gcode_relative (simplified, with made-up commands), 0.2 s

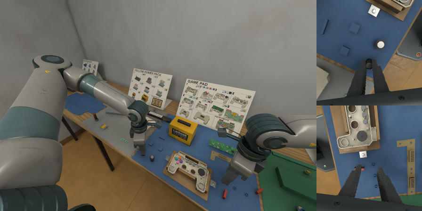R 414 -150 82, 1 1 -100, 91 -42 0, 40. L 410 231 37, 0 0 -100, -90 -44 0, 15. Base. Camera 137 33 545, 77 31 -56, 38 -93 0

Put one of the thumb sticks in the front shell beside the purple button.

T1 G91 G1 X-0.5 Y-1.2 Z0.2
T2 G91 G1 X0.2 Y-0.1 Z0.4 A0.0 B0.0 C0.0 S13.4
